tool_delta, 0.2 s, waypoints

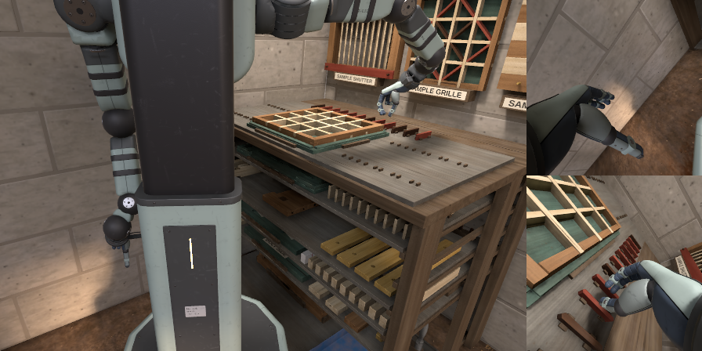R 440 249 1149, -2 100 0, -60 -1 80, 16, tips 12 25 104, 20 53 106, 5 53 105, -8 34 56. L -426 660 859, -4 100 6, 50 8 -86, 81, tips 13 10 103, 18 -89 104, 3 -89 105, -11 -90 102. Base. Camera 1150, 1 40 92, 100 -3 0

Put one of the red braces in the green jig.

R488503512500499500501t500500500i501500500m500501499r500500500 L500500500 B500500500
